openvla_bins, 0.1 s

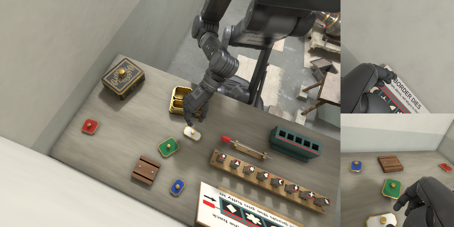R 92 29 754, 8 70 71, -91 34 -24, 14, tips 15 27 124, 16 66 125, 6 44 74, -10 40 66, -21 39 60. L 611 67 508, -99 10 -9, -13 -89 44, 96, tips 15 12 123, 21 -106 124, 4 -106 125, -13 -107 122, -28 -104 102. Base. Camera 1580, 3 -40 -91

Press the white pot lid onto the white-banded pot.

127 135 131 124 137 134 38 128 128 128 128 128 128 128 128 128 128 128 128 128 128 128 128 128 128 128 128 128 255 128 128 128 128 128 128 128 128 128 128 128 128 128 128 128 128 128 128
